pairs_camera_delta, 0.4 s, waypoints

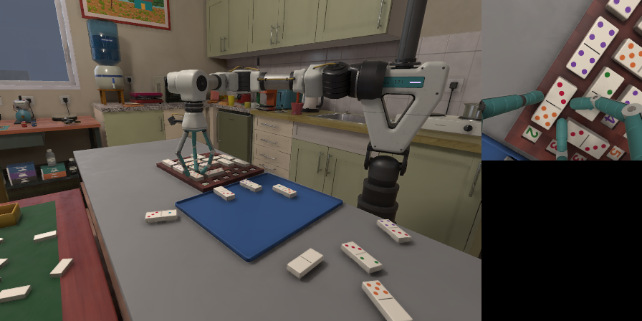R -153 36 847, -2 95 30, 69 -21 69, 35, tips 0 -34 199, 14 11 199, -17 10 198. Base. Camera 330, 2 -95 -30

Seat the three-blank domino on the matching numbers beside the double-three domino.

position x=+40 y=-22 z=-55 rotation rx=-0.1 ry=+3.4 rz=+1.0 grip=+15 thumb thumb_x=+0 thumb_y=+1 thumb_z=+0 index index_x=+12 index_y=+4 index_z=+1 middle middle_x=-9 middle_y=+5 middle_z=+1 | base forward=+0 left=+0 turn_left=+0.0
